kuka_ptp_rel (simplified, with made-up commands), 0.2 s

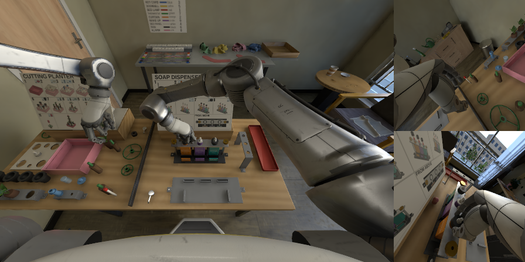R joints 95 6 -101 64 -80 102 -6, 520 63 151, 1 0 -100, -18 -98 0, 28, tips 15 28 134, 26 72 135, 7 73 135, -11 44 67. L joints 105 72 -124 97 -57 93 15, 466 369 273, 0 -1 -100, 97 -22 0, 50, tips 13 -17 134, 25 -84 136, 6 -84 135, -11 -43 71. Torso joints 791. Base. Head 0 50. Camera 134 4 685, 64 0 -77, 0 -100 0

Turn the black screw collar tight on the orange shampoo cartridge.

R: PTP_REL {A1 -3.62, A2 0.45, A3 2.36, A4 -6.81, A5 7.99, A6 1.93, A7 15.13}
R: GRIP(13.0)
R: SET_ring({ring_x 0.0, ring_y 0.0, ring_z -1.7})
L: PTP_REL {A1 0.01, A2 0.06, A3 -0.01, A4 0.05, A5 -0.02, A6 -0.01, A7 0.00}
L: GRIP(50.5)
